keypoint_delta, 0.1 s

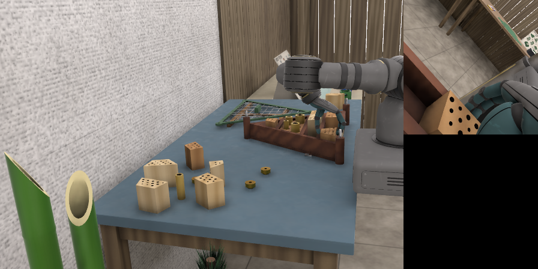R 378 410 1315, -1 100 -1, 95 0 -33, 47, tips 12 8 105, 20 68 105, 5 67 105. Base. Camera 491, -2 28 96, 100 8 0

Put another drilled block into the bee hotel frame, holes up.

R466476482493501489509501511t500498500i500502500m500502500 B500500500
